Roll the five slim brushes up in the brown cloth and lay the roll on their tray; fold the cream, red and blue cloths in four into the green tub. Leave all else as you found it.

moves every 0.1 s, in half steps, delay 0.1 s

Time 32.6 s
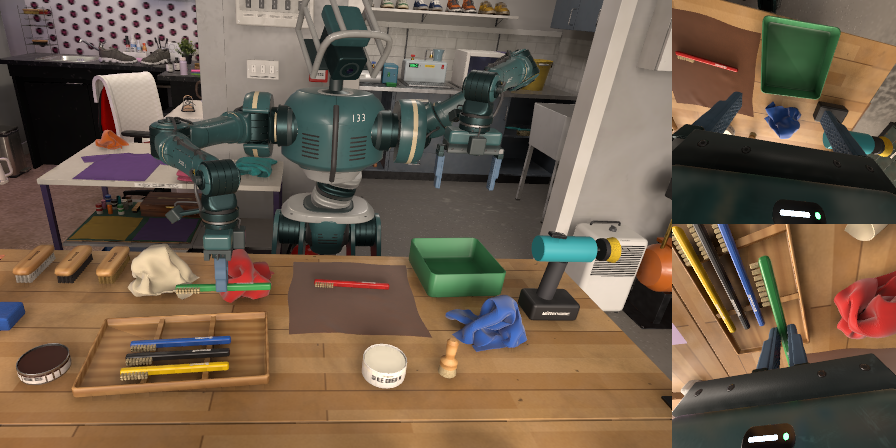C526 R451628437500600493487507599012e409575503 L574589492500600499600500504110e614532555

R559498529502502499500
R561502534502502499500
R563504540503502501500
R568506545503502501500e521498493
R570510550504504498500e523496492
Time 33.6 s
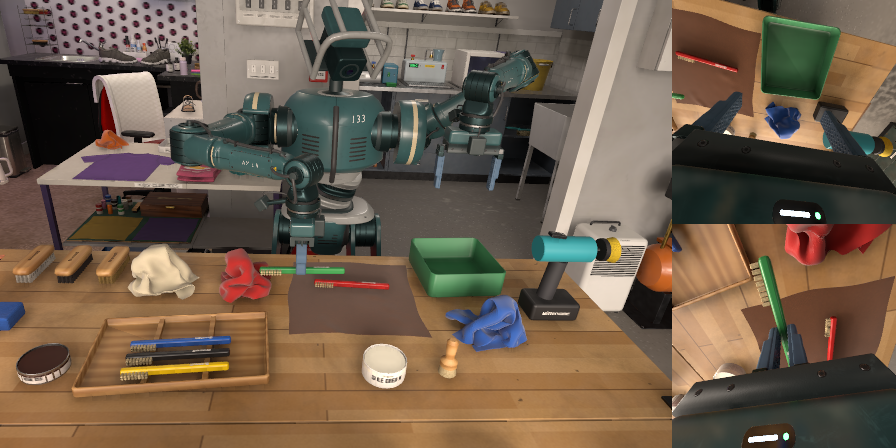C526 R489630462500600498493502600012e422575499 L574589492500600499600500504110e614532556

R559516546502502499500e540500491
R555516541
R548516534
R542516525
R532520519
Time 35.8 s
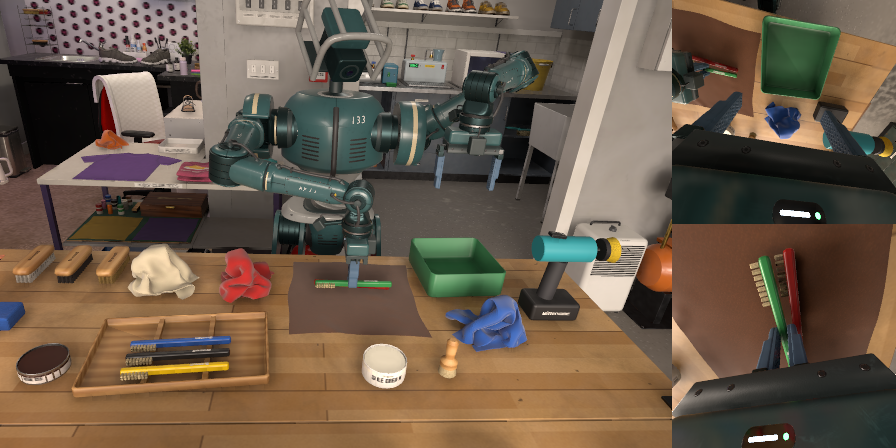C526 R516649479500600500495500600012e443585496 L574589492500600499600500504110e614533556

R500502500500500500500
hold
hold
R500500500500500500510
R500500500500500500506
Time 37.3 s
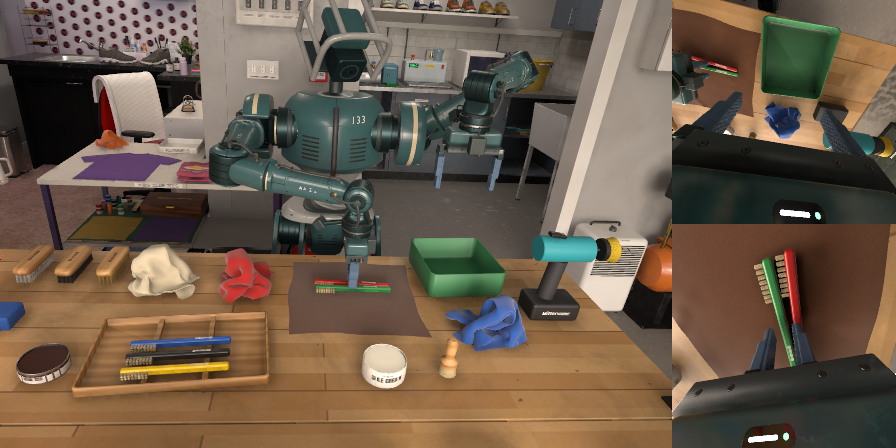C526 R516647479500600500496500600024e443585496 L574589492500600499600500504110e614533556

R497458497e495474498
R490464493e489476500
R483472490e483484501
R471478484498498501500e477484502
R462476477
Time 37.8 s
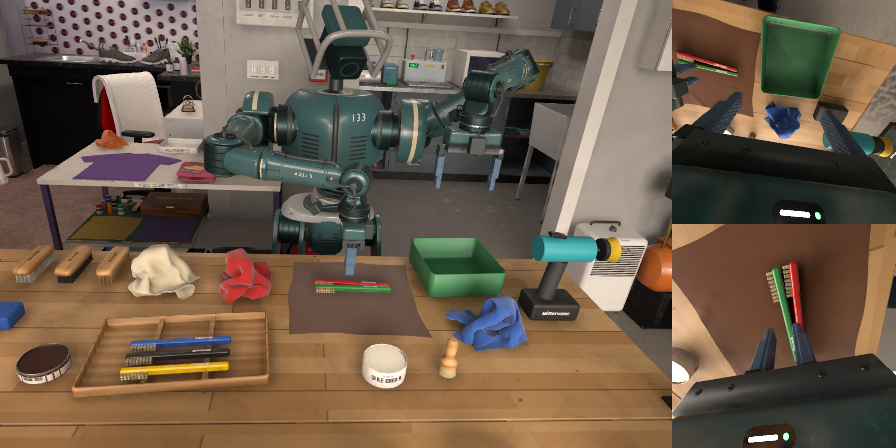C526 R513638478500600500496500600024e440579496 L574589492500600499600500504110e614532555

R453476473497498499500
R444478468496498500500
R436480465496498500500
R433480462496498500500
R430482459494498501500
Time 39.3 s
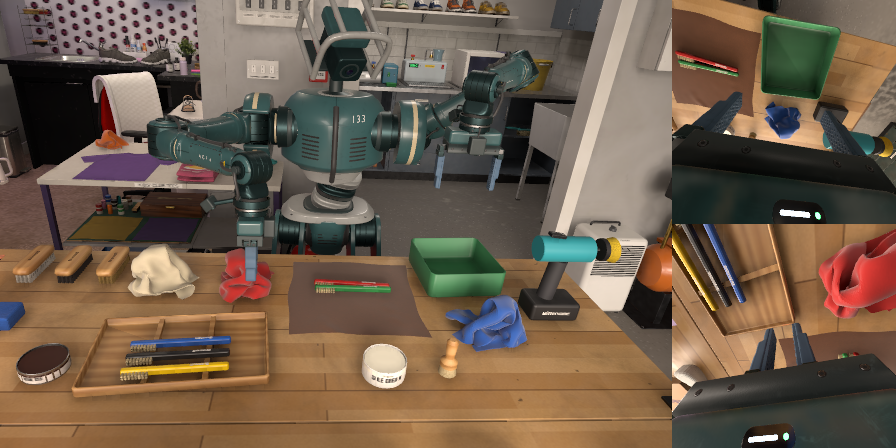C526 R462627446500599486489514598024e407575505 L574589492500600499600500504110e614532556

R446508461494498501500e484500509
R446512461492498501500
R447514460492498501500
R450516461494498501500
R453518462494498501500
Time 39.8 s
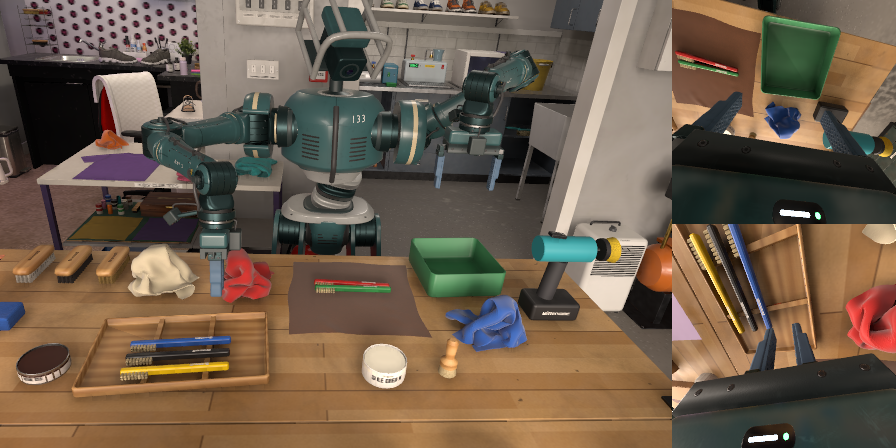C526 R447630435501598480487520597024e403576507 L574589492500600499600500504110e614532556

R456520465494498501500
R460520468494498501500
R465522470496498500500
R473522473496498500500
R481520478
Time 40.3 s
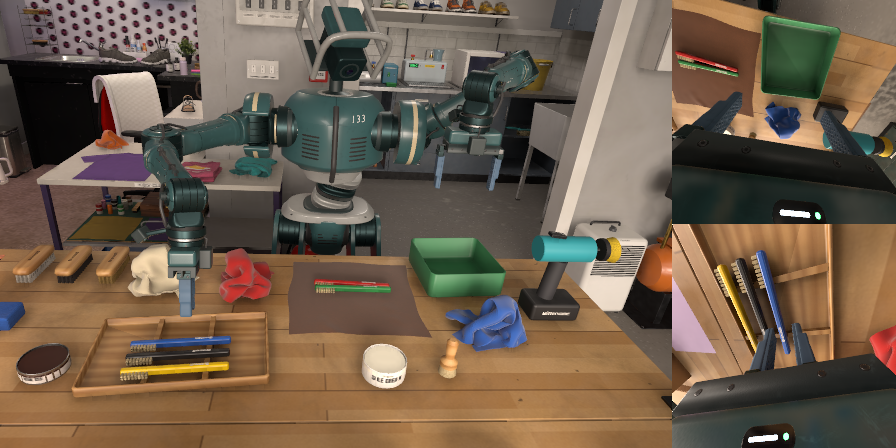C526 R436636426501597476485524596024e402580507 L574589492500600499600500504110e614532556

R488522483498500501500
R494524487
R500526489
R501524493
R500522496
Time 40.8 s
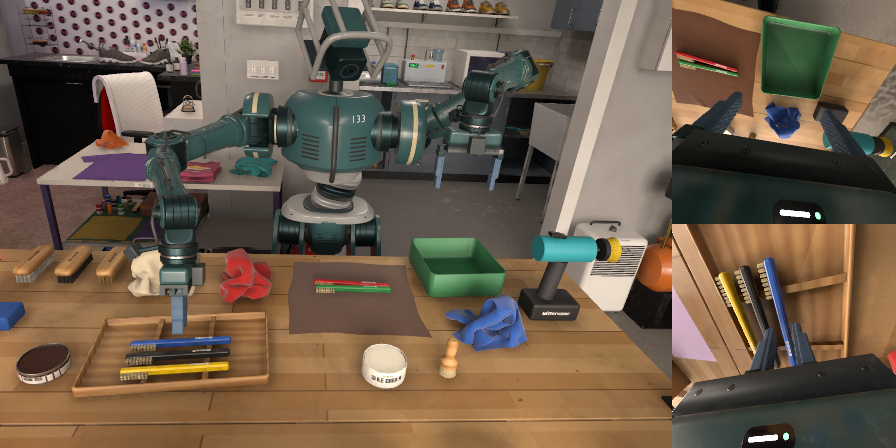C526 R434642422501597475484525595024e405583506 L574589492500600499600500504110e614532556

R499512498
hold
R500500500
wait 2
R499504498
R501510497
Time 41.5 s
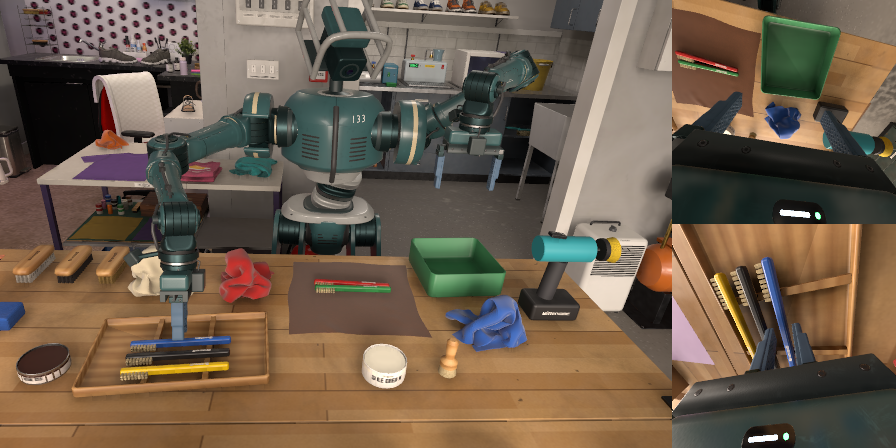C526 R434645421501597474484526595024e406585505 L574589492500600499600500504110e614532556

R501512497
R501510497
R501510497
R501510497
R499510498e501498502
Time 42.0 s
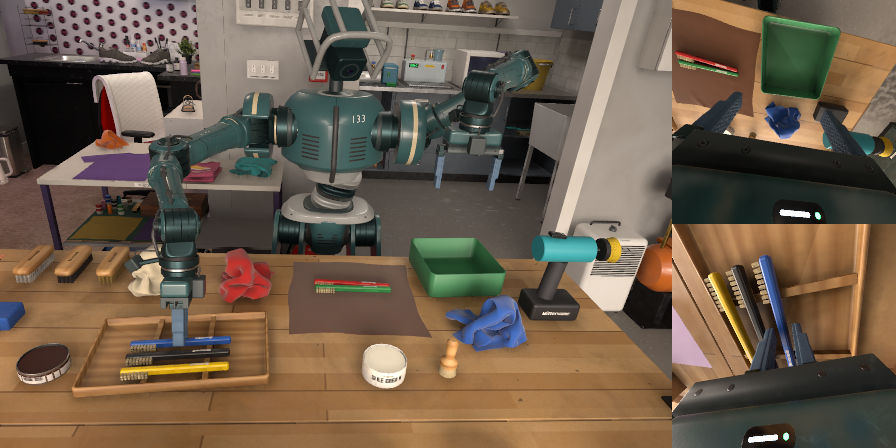C526 R434648421501597474484525595024e407586505 L574589492500600499600500504110e614532556

R499508498
hold
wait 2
R500498500500500500483
hold
R500500500
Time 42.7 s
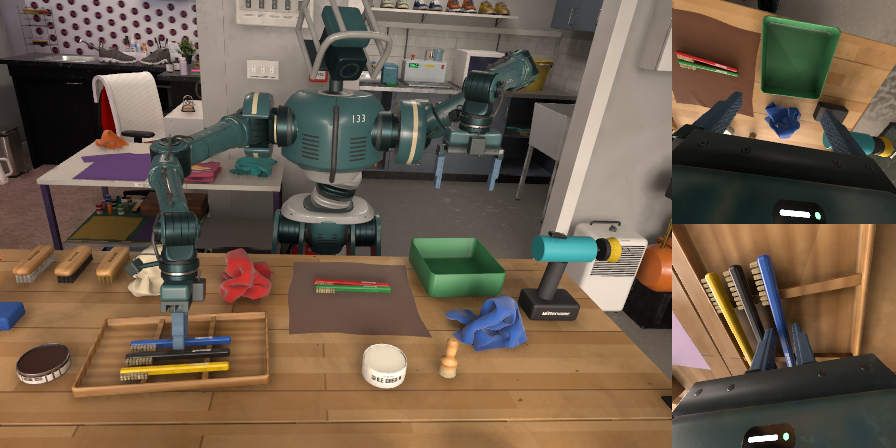C526 R434649420501597474484526595023e408586504 L574589492500600499600500504110e614532556

hold
hold
hold
hold
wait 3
R500490500
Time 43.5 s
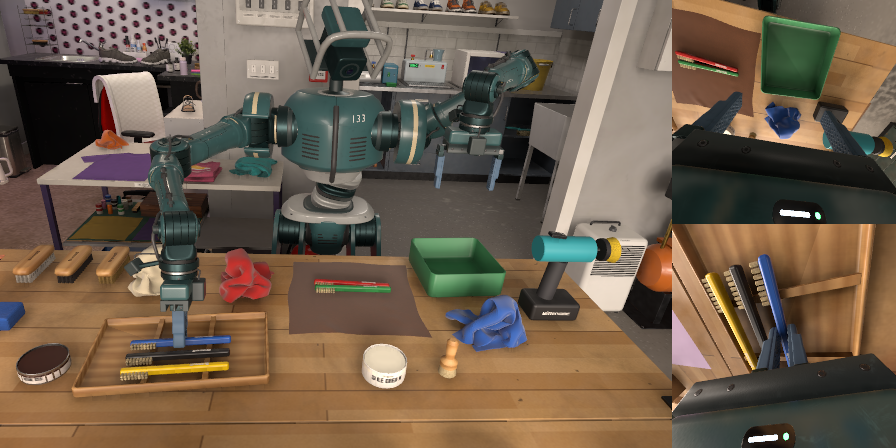C526 R434649420501597474485526595012e408586504 L574589492500600499600500504110e614532556

R501476502
R502464504
R502462505
R502462505
R504464505
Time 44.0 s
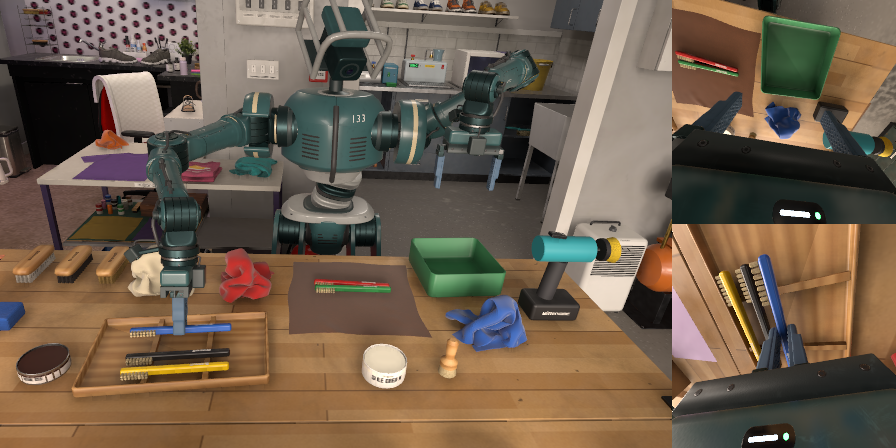C526 R435641421501597474484526595012e406583505 L574589492500600499600500504110e614532556

R510470509502502499500
R518472512504502500500
R528472514509502500500
R538474518511502500500
R548476520513504501500e529478487
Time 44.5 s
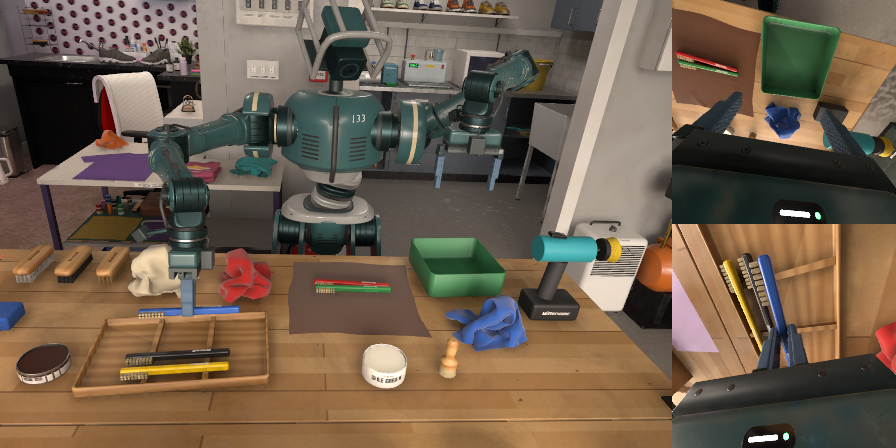C526 R439633424501598479486521597012e407580505 L574589492500600499600500504110e614532556

R554478524515504500500
R558480527515504500500
R558484527513504501500
R559488529511502500500
R559494531511500500500
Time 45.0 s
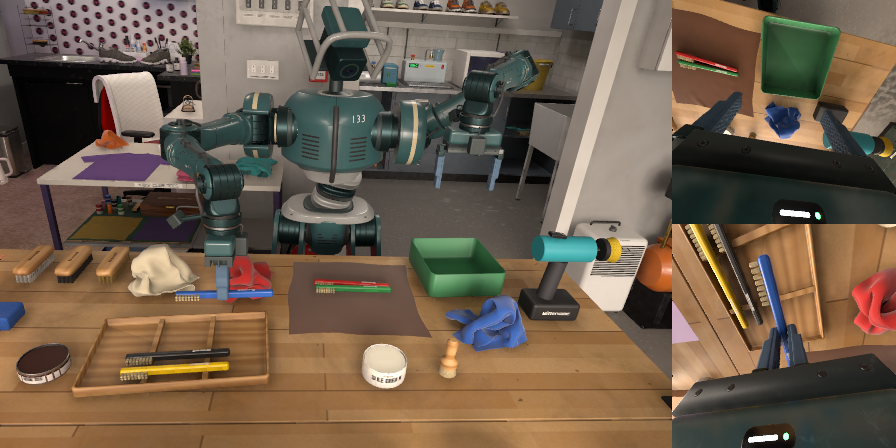C526 R454628431499600491489509599012e415575501 L574589492500600499600500504110e614532556

R558498533
R560502537504500500500
R561504543e511496495
R566506550504500498500e508496499
R570508555e512496497
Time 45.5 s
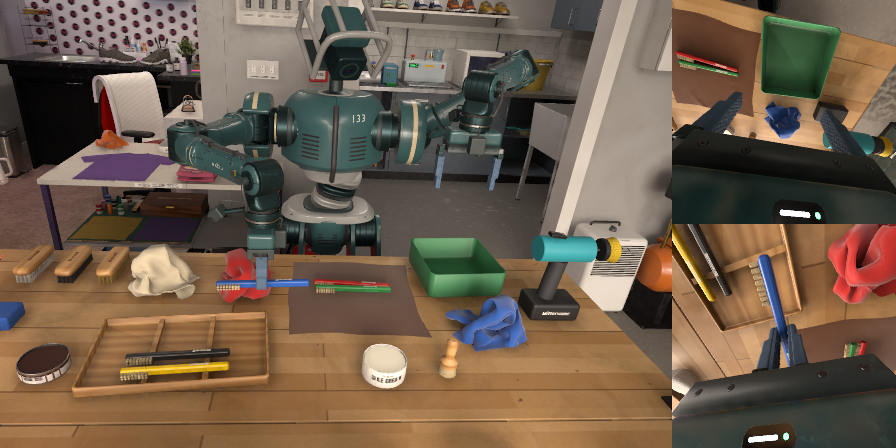C526 R471628442499600496490504599012e420575499 L574589492500600499600500504110e614532556

R571510556504500500500e518502496
R571512556
R571514558
R569514557502500499500
R565514554
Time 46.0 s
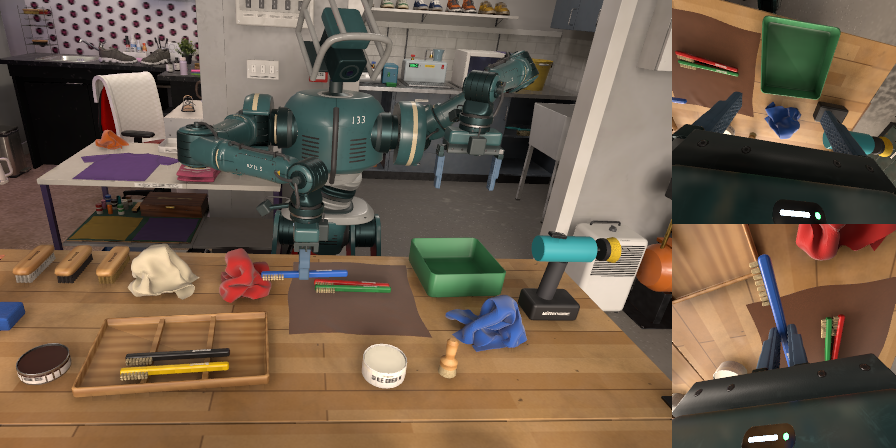C526 R491631458499600498490502599012e425576498 L574589492500600499600500504110e614533556

R558516549
R553516542
R546516535502498499500e533500494
R541516528e529500496
R534520518
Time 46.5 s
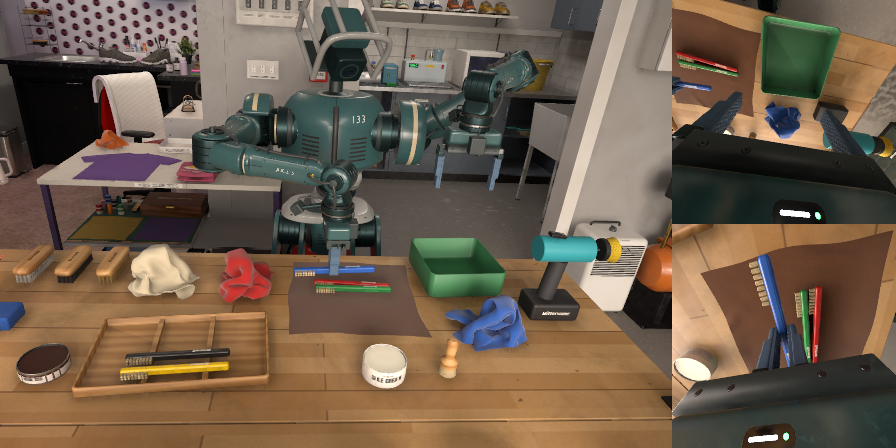C526 R505635470500600500489500599012e434577496 L574589492500600499600500504110e614532556

R528524514
R525526511
R522530510
R521530508
R518530507
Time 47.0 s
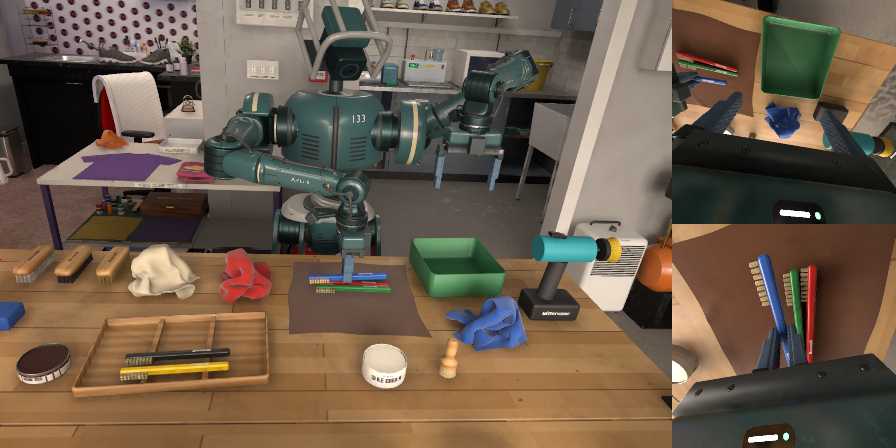C526 R513642474500600500489500599012e440581496 L574589492500600499600500504110e614532556

R516524506
R511518504
R505510502
hold
hold
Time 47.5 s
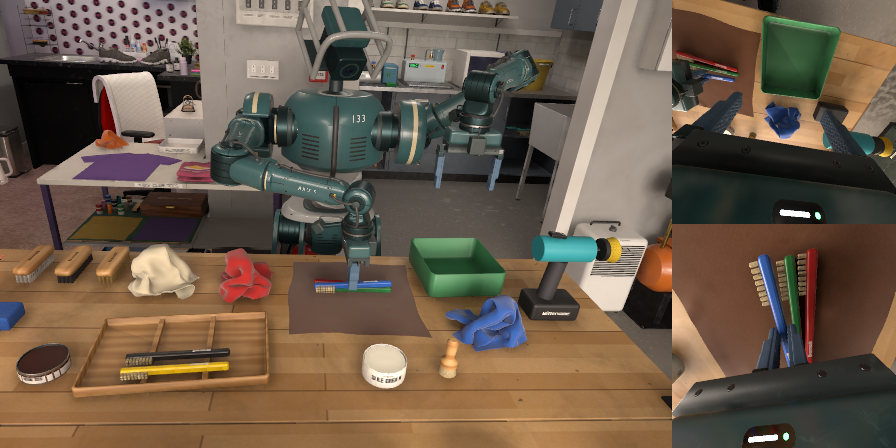C526 R516647475500600500489500599012e444584496 L574589492500600499600500504110e614532556

R500500500
R500504500
R500508500501502502500
R500510500
R500510500
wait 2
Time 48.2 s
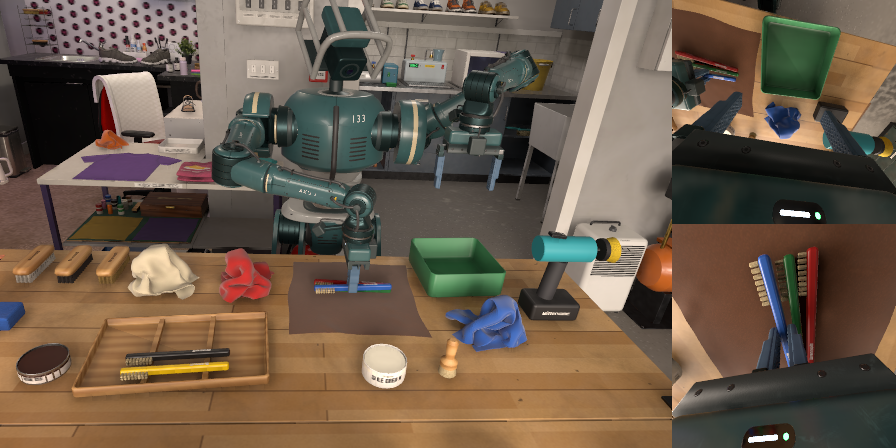C526 R516649475499600500490500599012e444585496 L574589492500600499600500504110e614532556

hold
R500500500500500500510
R500500500500500500506
hold
hold
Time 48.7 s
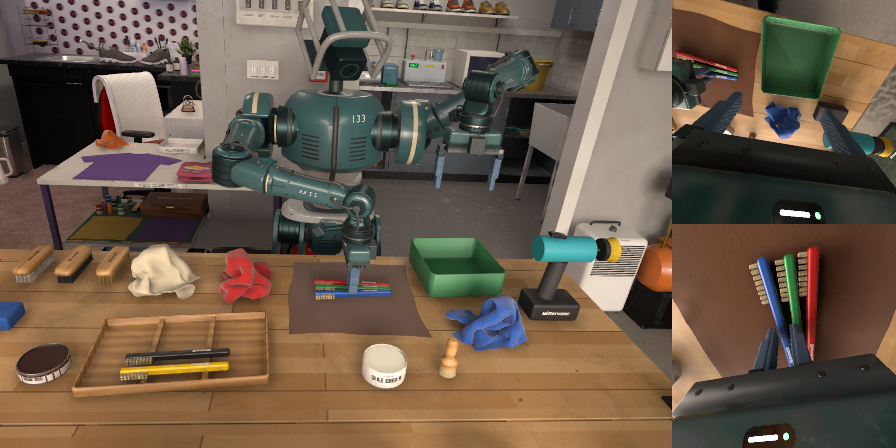C526 R516649475499600500490500599018e444585496 L574589492500600499600500504110e614532556

R500500500500500500506
hold
hold
hold
R500492500
R499478498
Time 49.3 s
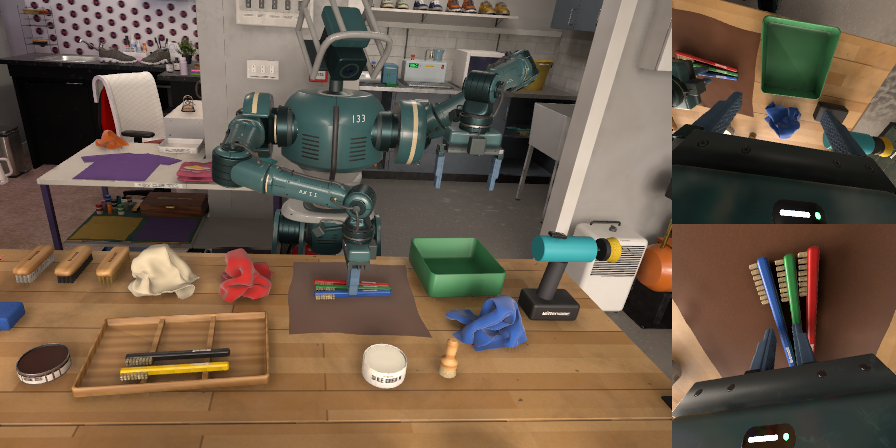C526 R516649475499600500490500599024e444585496 L574589492500600499600500504110e614532556

R497466499
R497458497
R493460494
R486468493
R476474491497500499500e480478500
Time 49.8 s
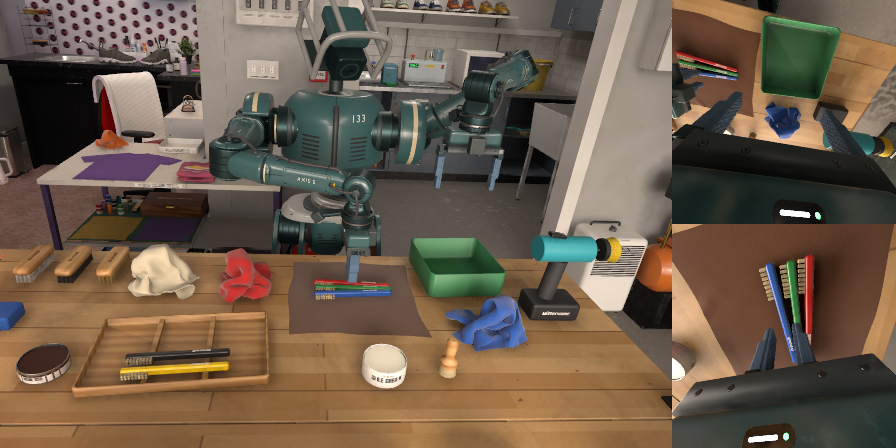C526 R514640474499600500490500599024e443581496 L574589492500600499600500504110e614532556

R468476486
R456478480496500500500
R448478477496500500500
R440478474493500499500
R434480470491500500500
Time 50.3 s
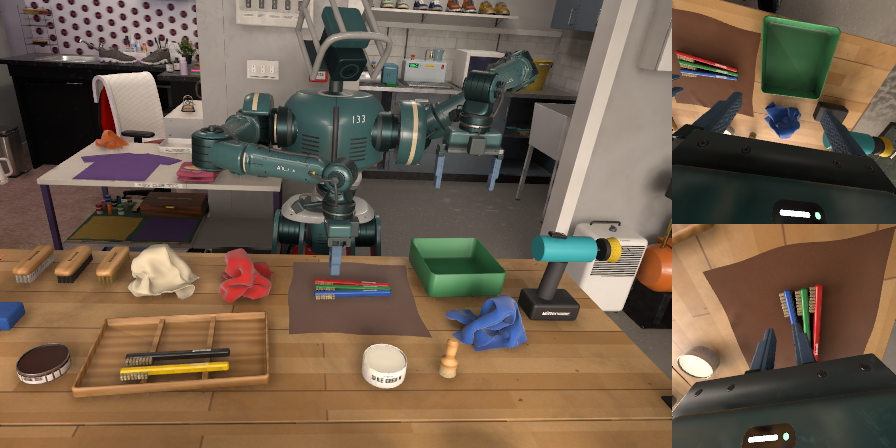C526 R503633469500600496490504599024e434577496 L574589492500600499600500504110e614532556

R431484467492500501500
R428484466494500501500
R426486465491500500500e441486519
R427486464491500500500
R429488463491500500500
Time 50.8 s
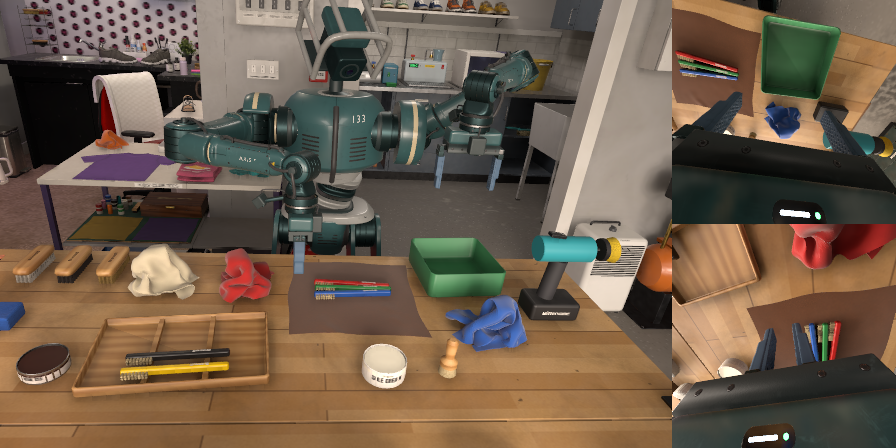C526 R483629459500599487490513599024e418574500 L574589492500600499600500504110e614532556

R431492463491500500500
R436494463491500500500
R441496465492500501500
R447498464492500501500
R450502461491500500500
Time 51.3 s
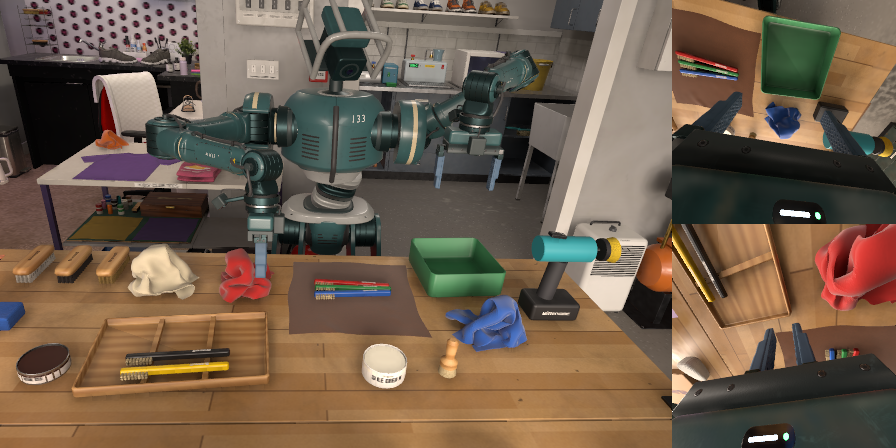C526 R466627449501598480489520597024e406574505 L574589492500600499600500504110e614532556

R449506459491498500500
R448508455491498500500
R449512453489498500500e486502508
R450514450489498500500
R449516448490498502500
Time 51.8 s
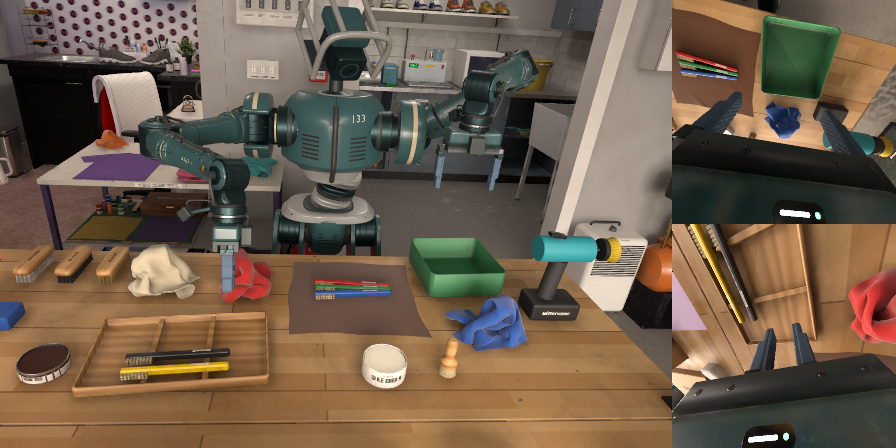C526 R452629437501596471488529595024e401576508 L574589492500600499600500504110e614532556

R452520449490498502500
R457520451489498500500
R459520452489498500500
R465522456492498501500
R472522460494498501500
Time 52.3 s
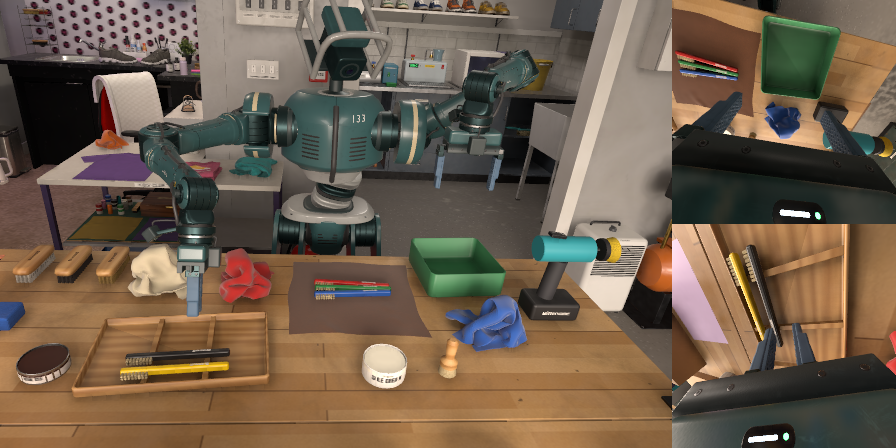C526 R440635423501593463486537592024e400580509 L574589492500600499600500504110e614532556

R478522466494498501500
R485522471
R492522477
R497524484
R501524488
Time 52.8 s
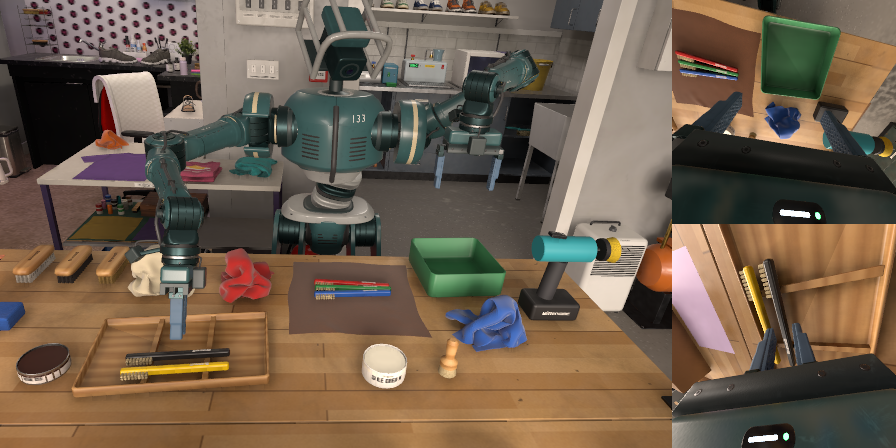C526 R435641415502592460485540590024e404584506 L574589492500600499600500504110e614532556

R500522491498500501500
R499516494
hold
R500502500
hold
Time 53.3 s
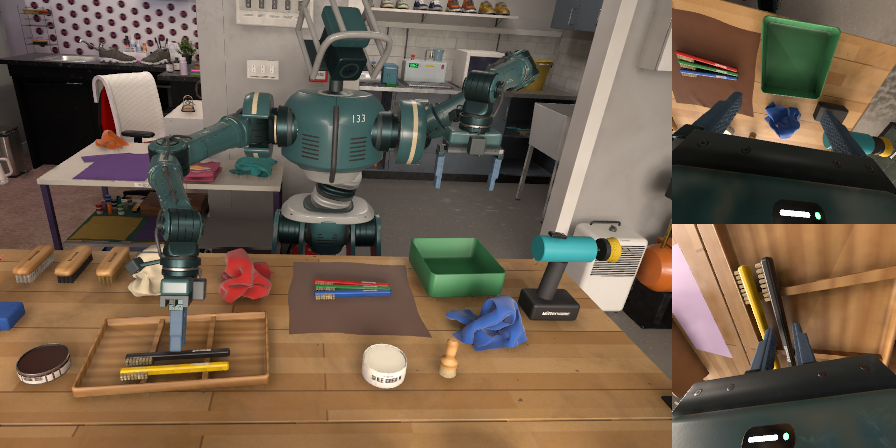C526 R435645413501591459485540590024e406586505 L574589492500600499600500504110e614532556

hold
R499502498
R498506496
R500510496
R500510496
R500510496
R500510496
